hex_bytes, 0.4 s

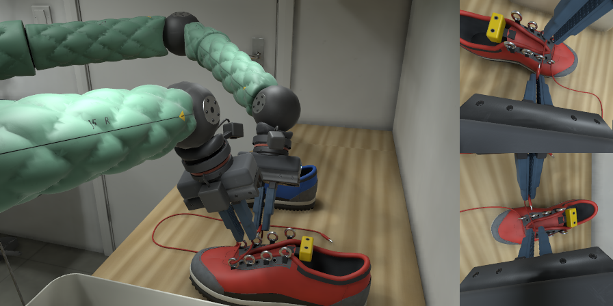R 18 349 524, 37 93 8, 91 -34 -25, 10. L 51 382 598, -15 83 -53, -96 0 27, 4. Base. Camera 467, 0 38 92, 100 1 0

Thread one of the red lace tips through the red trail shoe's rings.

87182590B800800800E7C8117F5817800800800FF7800800800
